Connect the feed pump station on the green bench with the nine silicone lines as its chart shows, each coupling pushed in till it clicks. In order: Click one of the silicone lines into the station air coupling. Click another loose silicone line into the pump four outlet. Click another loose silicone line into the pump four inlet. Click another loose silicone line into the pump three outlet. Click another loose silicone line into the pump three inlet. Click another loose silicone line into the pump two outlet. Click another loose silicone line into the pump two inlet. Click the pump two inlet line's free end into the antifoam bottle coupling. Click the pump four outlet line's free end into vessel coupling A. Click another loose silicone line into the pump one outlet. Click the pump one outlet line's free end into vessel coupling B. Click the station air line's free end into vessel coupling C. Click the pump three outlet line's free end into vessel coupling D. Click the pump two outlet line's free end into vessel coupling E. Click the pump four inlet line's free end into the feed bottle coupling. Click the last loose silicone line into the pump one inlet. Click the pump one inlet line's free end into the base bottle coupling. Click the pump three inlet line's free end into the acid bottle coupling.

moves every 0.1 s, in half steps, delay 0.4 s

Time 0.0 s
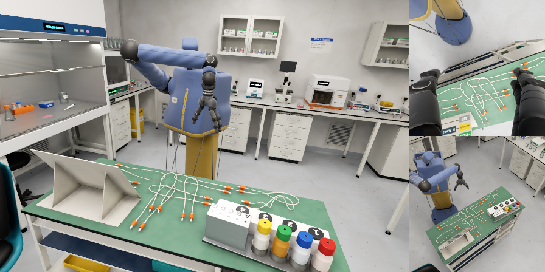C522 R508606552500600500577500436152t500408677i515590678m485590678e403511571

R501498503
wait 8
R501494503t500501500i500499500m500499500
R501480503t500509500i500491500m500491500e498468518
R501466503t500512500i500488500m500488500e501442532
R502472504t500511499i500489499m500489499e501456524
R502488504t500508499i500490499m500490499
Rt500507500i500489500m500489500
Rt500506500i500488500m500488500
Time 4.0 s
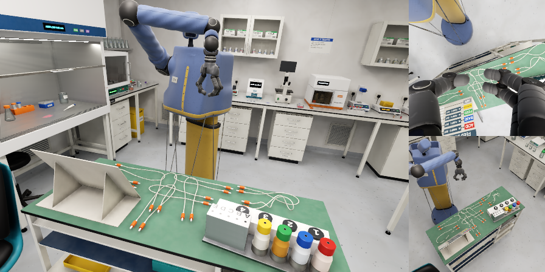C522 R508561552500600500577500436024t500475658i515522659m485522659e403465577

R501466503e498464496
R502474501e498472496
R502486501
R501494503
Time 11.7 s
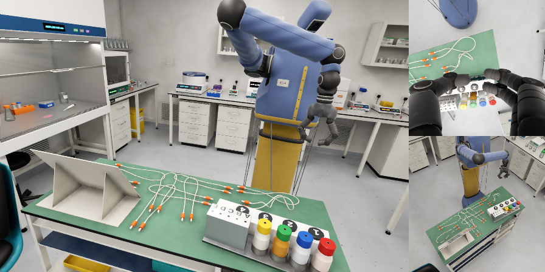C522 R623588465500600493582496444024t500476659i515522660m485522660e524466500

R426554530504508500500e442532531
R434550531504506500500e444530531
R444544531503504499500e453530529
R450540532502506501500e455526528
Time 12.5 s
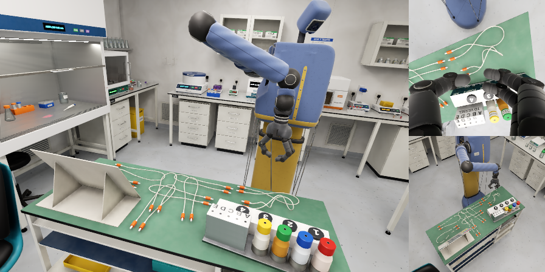C522 R585615475500600498576498436024t500476659i515522660m485522660e497479513

R487510513
R496504507
R501500503
hold
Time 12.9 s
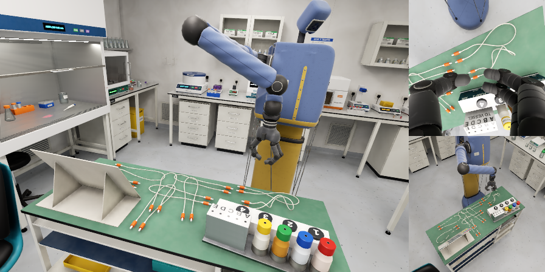C522 R576622481501600499574499433024t500476659i515522660m485522660e490483518

hold
hold
hold
R506496502
hold
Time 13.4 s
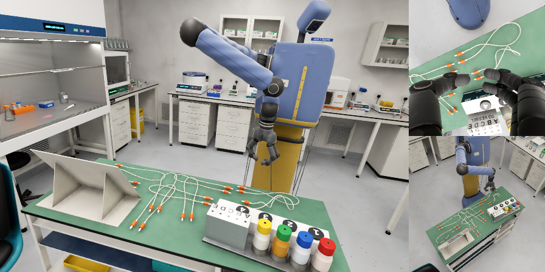C522 R574624483500600500574500433024t500476659i515522660m485522660e488484519

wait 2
R497508508500508500500
R493520515501518498500
R482538524501534498500e473536516
R472556532501548498500e464550522
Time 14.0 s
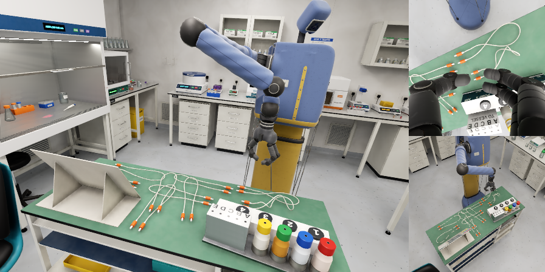C522 R574624483500600500574500433024t500476659i515522660m485522660e488484519

R469566537498556499500e459562526
R469568540498558499500e456566531
R468568541500558500500e458566532
R467568540502558501500e458568535
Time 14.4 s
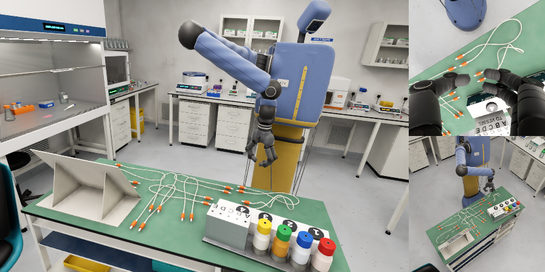C522 R573627485501600500567499426024t500476659i515522660m485522660e485488521

R468566539502556501500e455592544
R472560536501552503500e459592545
R479546529501540503500
R489528517501524503500
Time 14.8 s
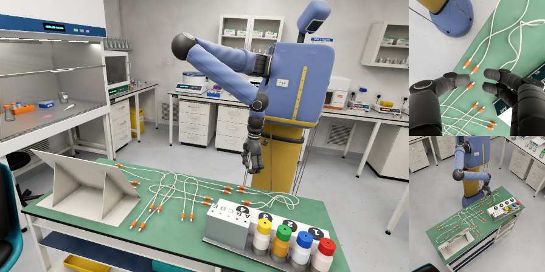C522 R564644494502600500526499403024t500476659i515522660m485522660e477501526

R497510505499512502500
hold
R503496502
hold
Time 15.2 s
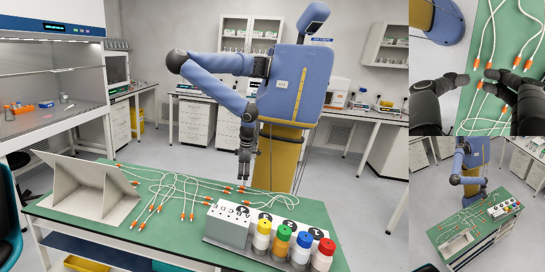C522 R558657501501600500488500401024t500476659i515522660m485522660e470518534

hold
hold
R517522499493498503500
R533546497485498505500e508566488
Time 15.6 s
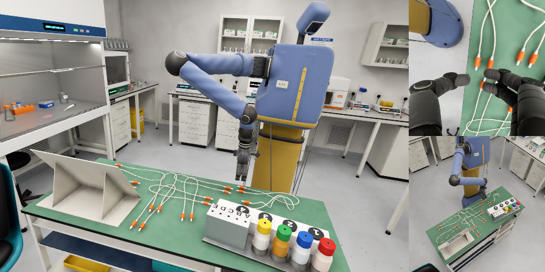C522 R557659502500600500483500401024t500476659i515522660m485522660e469519534

R539556499481498507500e507596493
R533554500482500505500e512580493
R523544501488500504500e509554494
R511530502e498532503
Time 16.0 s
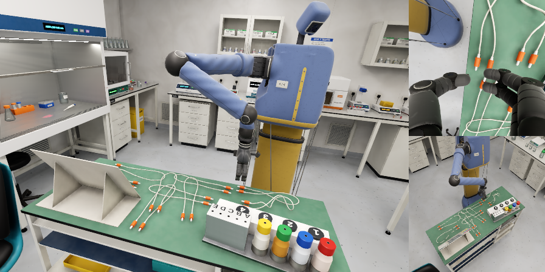C522 R558660502499600498484498401024t500476659i515522660m485522660e470521533

R505518503e493522510
R502510504e491510511
R505504508e495508508
R506500513e495506508
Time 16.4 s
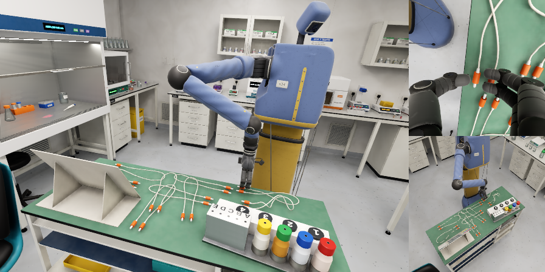C522 R564671501496599488485487402024t500476659i515522660m485522660e474536530

R506500516501500498500e493500510
R506498516504500498500e496500509
R506498516508500498500
R507500514511500498500
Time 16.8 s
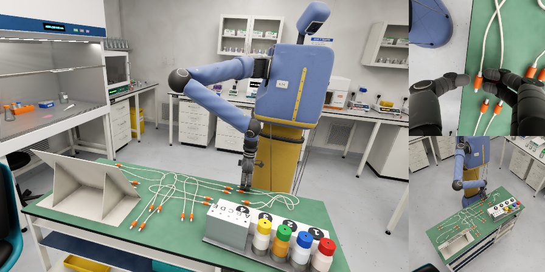C522 R564675501496599487485486402024t500476659i515522660m485522660e474539530

R507502512514500497500
R505502508515500495500
R503500502512500496500
R502500497507500497500
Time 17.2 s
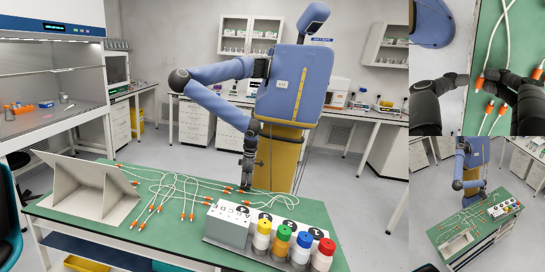C522 R565675505497599489485489402024t500476659i515522660m485522660e474540530

R504500498503500499500
R504500500
R504500500
hold
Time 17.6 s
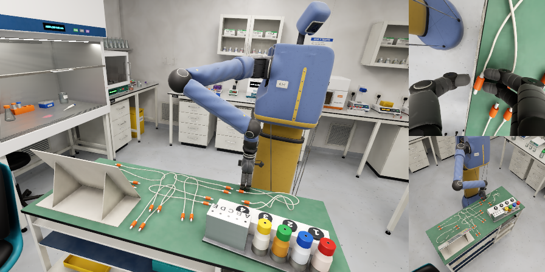C522 R566676507500600499484499401024t500476659i515522660m485522660e474539530

hold
hold
R503500499500516500500t500506500i500495500m500495500
R504500498500528500500
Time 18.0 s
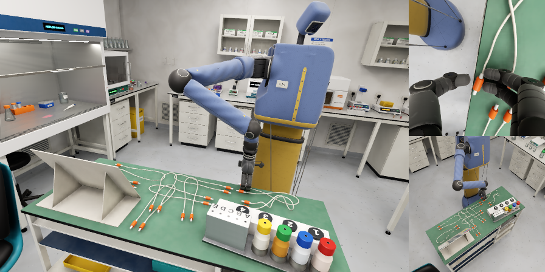C522 R566676506500600500484500401024t500476659i515522660m485522660e474540529

R503500499500520500500i500495500m500495500
R502500501500508500500t500504500i500495500m500495500
Ri500495500m500495500
R503498502t500503500i500495500m500495500
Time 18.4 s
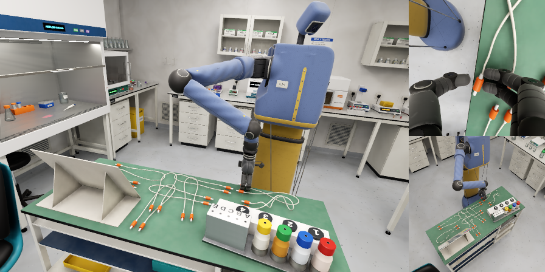C522 R566677506500600500480500402022t500477659i515521660m485521660e474540530

Rt500498499i500495500m500501500
Rt500503498i500497499m500498499
Rt500509494i500493496m500493496
R502498501t500516491i500489493m500487493
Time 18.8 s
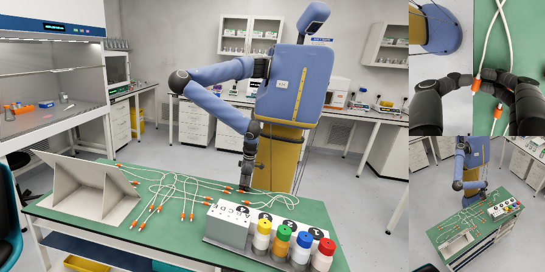C522 R566677506500600500471500404011t500482659i515516660m485516660e474541530

R502490501t500516491i500488493m500486493e500488500
R502482501t500512494i500490495m500489495
R504472500t500510495i500491496m500490496
R503464502
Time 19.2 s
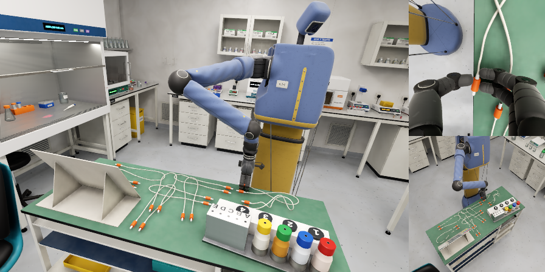C522 R566677506500600500471500404009t500482659i515513661m485515660e474541530

R502460501t500511494i500491495e482514529
R502462501e473556549
R501478503t500512493i500490494m500489494e482552539
Rt500513493i500489494m500487494e495524516
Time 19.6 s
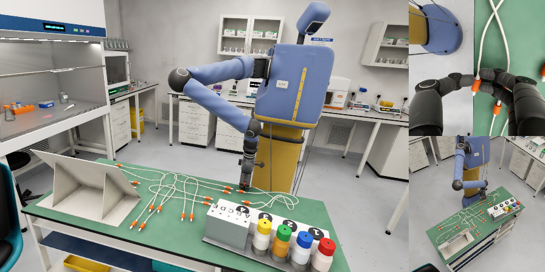C522 R566674506500600500471500404006t500485658i515513660m485514660e474538530

R504498498m500488494
Rt500511494i500491495m500489495
Ri500490495
hold
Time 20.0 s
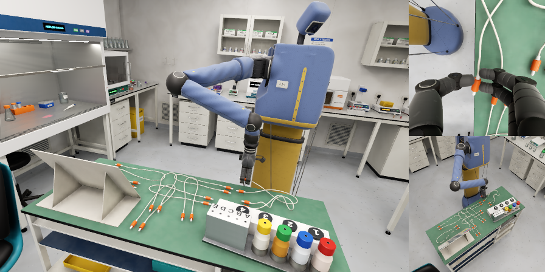C522 R566667506501600500471501404006t500485658i515513660m485514660e470544536

hold
hold
hold
hold
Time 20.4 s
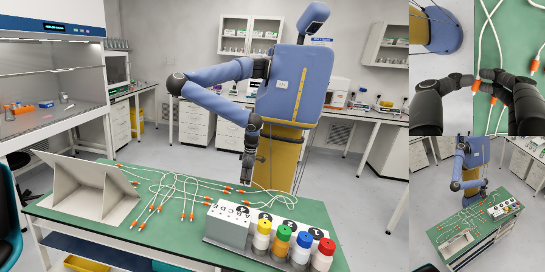C522 R566667506500600500471500404006t500485658i515513660m485514661e470545536

hold
hold
hold
hold
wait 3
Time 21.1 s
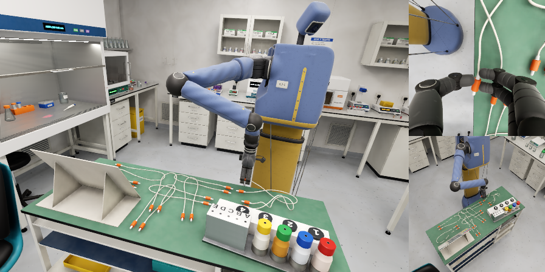C522 R566667506500600500471500404006t500485658i515513660m485514661e470545536

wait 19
R504484500e493540526
R504470500e487582549
R499454497497492501500t500512493m500488494e492546535
R500438488493482503500t500513492i500488493m500487493
R504424479492476505500t500515491i500487492m500485492
R506412468491468506500
R506396458488462507500e501416477
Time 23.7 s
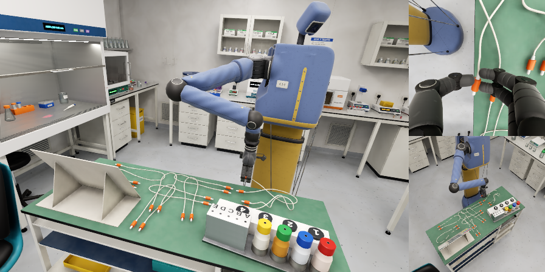C522 R567664505501600500471501404006t500485658i515513660m485514661e469553541

R504392457488462507500i500488493m500486493e502398478
R502390456489462510500t500511494i500490495m500489495e503396481
R502390456489460510500t500512493m500489494
R505392456491460511500t500512494e509398489
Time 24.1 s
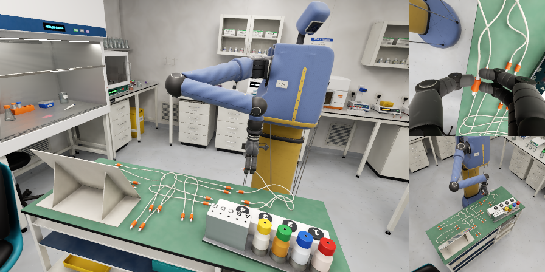C522 R566648501499600494489494401006t500485658i515512660m485514660e469546538

R506390454490460512500e513384492
R506388454490460512500t500513492i500488493m500487493e512394500
R505392456491462513500t500515491i500487492m500486492e510406507
R503390454492462516500t500516490i500486492m500485492e516406505
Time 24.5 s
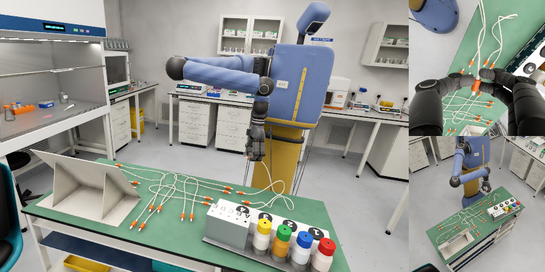C522 R566625491496599485518486403006t500485658i515513660m485514661e470525533

R504390457492462516500e517408511
R506388461492462516500e514410519
R506386468491462518500e515406524
R505386477492464519500e516408530
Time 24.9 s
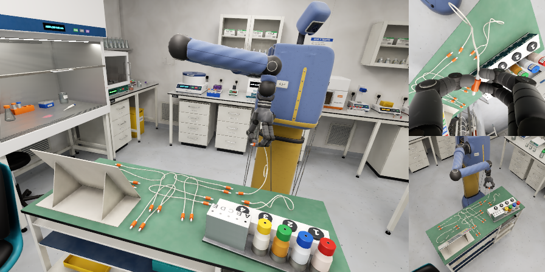C522 R567599479492596475551482416006t500485658i515512660m485514661e474501531

R504382486494464520500e517406537
R504382493494464520500e519410544
R505384496495466523500e517410547
R503388499495468523500e520414551
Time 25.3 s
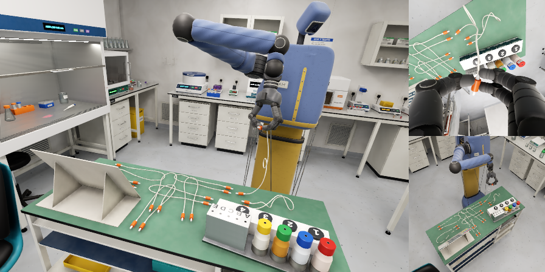C522 R567578471489594467572485432006t500485658i515512660m485514661e479479534

R504394500496470521500e525406561
R506408502498474518500e531402570
R506426502499484513500e530416565
R504440500498492506500e524436558
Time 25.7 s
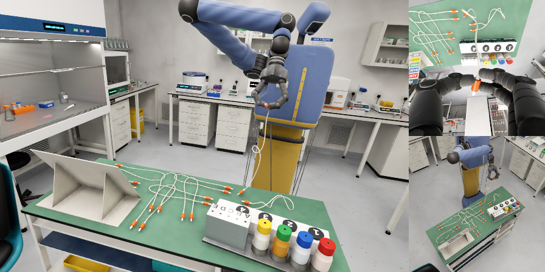C522 R567553469484590460589495455006t500485658i515512660m485514661e484458542

R504460500t500513493i500489494m500488494e514456545
R502472501t500511494i500490495m500489495e510472533
R503476499e509478527
R503474502m500489494e509478527
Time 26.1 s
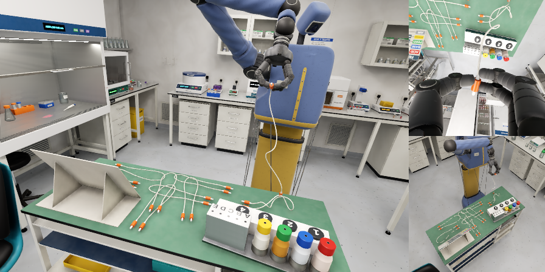C522 R567533468480587454596507472006t500485658i515512660m485514661e491437555

R505468503e509476530
R505468503e509478530
R505470503t500513492i500489493m500487493e510480528
R506470502t500514492i500487493m500486493e510480528
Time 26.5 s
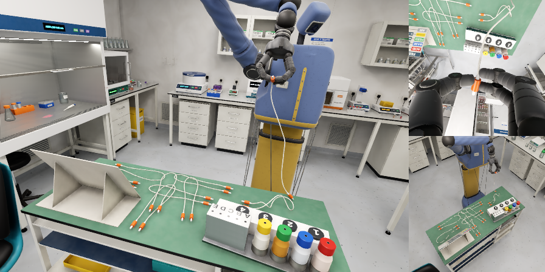C522 R567526468481587454596507473006t500485658i515513661m485514661e495428563

R504470500t500516491i500486492m500485492e511480526
R504470500e510480528
R503468502e506486523
R503468502e501494517
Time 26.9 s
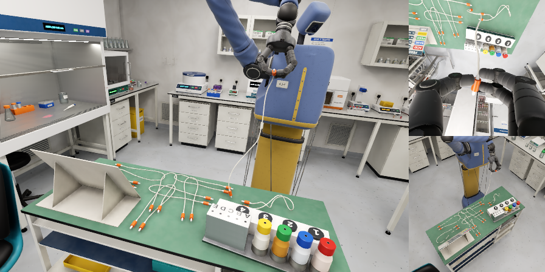C522 R567520468480587454596507473006t500485658i515513661m485514661e499422569

R503466502
R504464500
R513460499
R524456496
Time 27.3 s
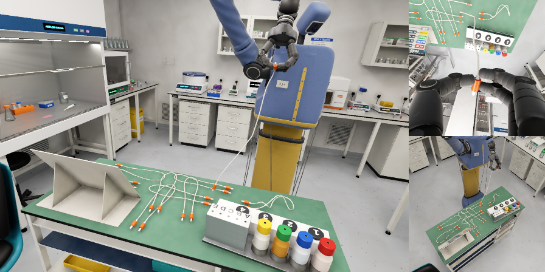C522 R567514468481587454596507473006t500485658i515512661m485514661e502417575

R541448488
R557442482e547470490
R572448477e558468480
R580460476e560474470
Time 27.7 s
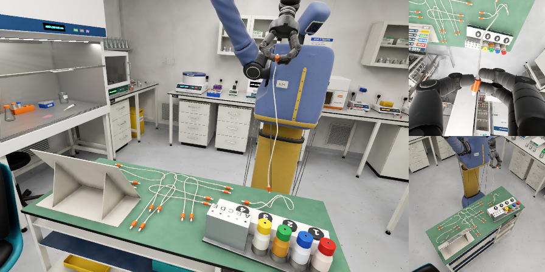C522 R567507468481587454596507473006t500485658i515512661m485514661e504415577

R585478472e562480459
R589492469e566484450
R597498468e572488444
R603500466e576490445
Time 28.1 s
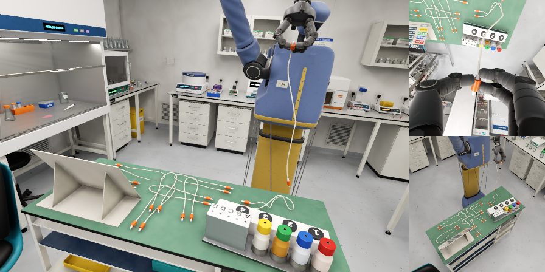C522 R580495463481587454596507473006t500485658i515512661m485514661e514408574

R602500468e575492446
R598498470e573496450
R591498471e570498455
R582498472e567502460
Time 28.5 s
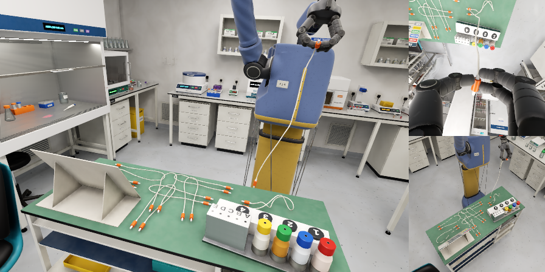C522 R599493456480587454596508473005t500485658i515512661m485514661e530404564

R576498475e560502463
R571500479e556504465
R559508483e546506470
R544516488
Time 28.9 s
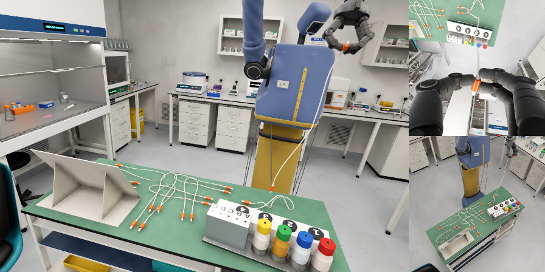C522 R619494448480587454596508473005t500485658i515512661m485514661e548402554

R528520494
R516520498
R507512500
hold
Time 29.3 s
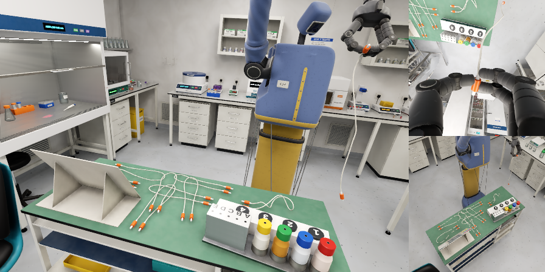C522 R632495444480587454596508473005t500485658i515512661m485514661e561402547

hold
hold
hold
hold
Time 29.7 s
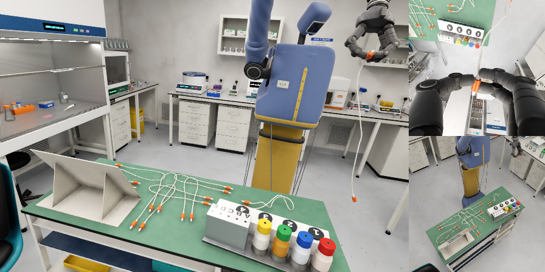C522 R635499442480586454596507473005t500485658i515512661m485514661e564404543

hold
hold
hold
hold
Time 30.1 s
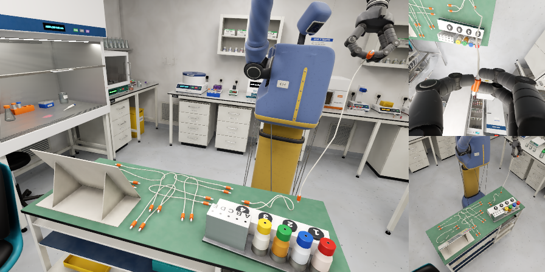C522 R635499443481586454596507473005t500485658i515512661m485514661e563404544

hold
hold
hold
hold
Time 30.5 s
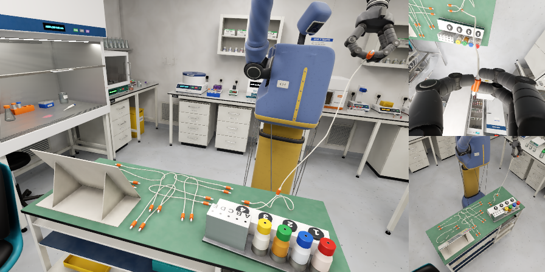C522 R635499443481586454596507473005t500485658i515512661m485514661e563404543

hold
hold
hold
hold
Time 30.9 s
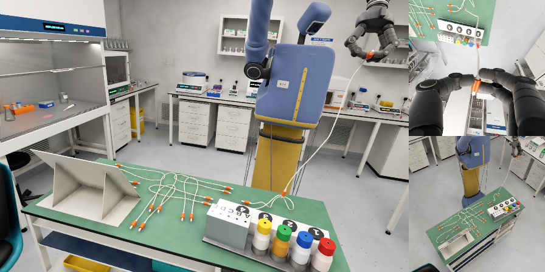C522 R635499443481586454596507473005t500485658i515512661m485514661e563404544

hold
hold
hold
hold
